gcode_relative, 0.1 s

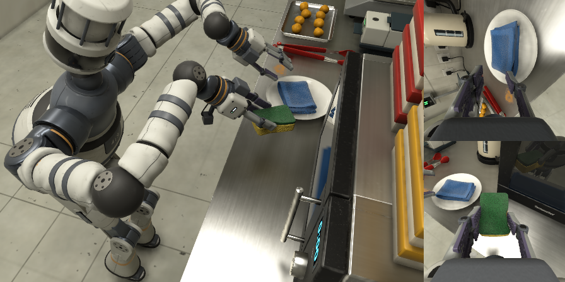R 501 62 118, 67 39 -64, 52 -86 2, 52. L 497 288 97, 74 27 -61, -57 -21 -79, 46. Camera 571 -555 711, -21 63 -75, 95 31 0

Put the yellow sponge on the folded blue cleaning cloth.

T1 G91 G1 X5.2 Y21.1 Z-0.5 A0.2 B0.0 C1.1 S50.2
T2 G91 G1 X-6.3 Y19.5 Z9.3 A-0.9 B2.8 C-0.1 S49.1
